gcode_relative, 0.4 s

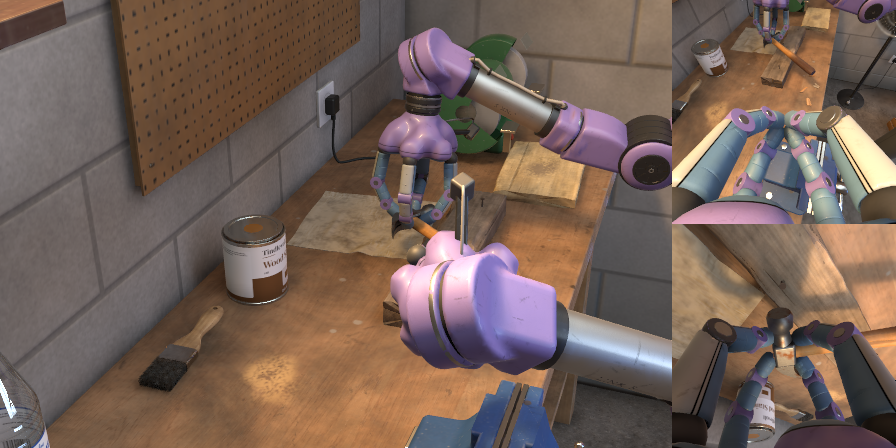R 722 -383 113, 11 14 -98, 30 94 17, 36, tips 0 -28 177, 27 0 178, 3 28 179, -22 -4 175. L 719 149 279, -9 -88 -47, -74 -25 63, 5, tips 0 13 178, 11 1 178, 0 -12 178, -11 1 178. Camera 847 1001 802, 0 -89 -45, -100 1 -2

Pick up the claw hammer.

T1 G91 G1 X-40.0 Y-68.9 Z-7.1 A-0.8 B-0.1 C11.3 S21.8
T1 M100 (middle) -0.1 0.0 -1.0
T2 G91 G1 X0.0 Y0.0 Z0.0 A0.0 B0.0 C0.0 S0.0
